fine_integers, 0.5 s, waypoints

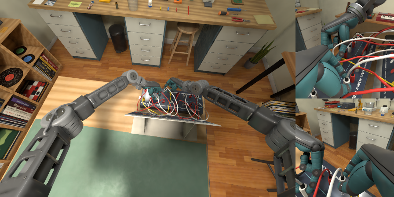R 601 -120 113, -13 54 -83, 96 27 3, 2, tips 15 34 124, 16 59 125, 7 45 63, -10 43 56. L 546 -59 114, -46 -31 -83, -55 83 0, 3, tips 14 -34 123, 16 -59 125, 6 -45 62, -10 -43 56. Base. Head 0 65. Camera 221 0 795, 42 0 -91, 0 -100 0
60084,-12026,11333,-15861,-21161,-5117,249,1501,3444,12420,1567,5890,12547,673,4496,6288,-1006,4284,5565,54558,-5941,11406,7406,-24576,2242,257,1422,-3448,12341,1625,-5901,12528,617,-4511,6245,-1002,-4299,5557,0,0,0,-10,11358

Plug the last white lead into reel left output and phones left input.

60066,-12054,9735,-15883,-21159,-5048,0,1566,4136,12214,1669,5167,12333,669,4503,6289,-1003,4248,5598,54528,-5973,9898,7417,-24558,2175,0,1533,-4187,12150,1703,-5172,12291,610,-4441,6303,-1000,-4268,5546,5,39,1,13,11350
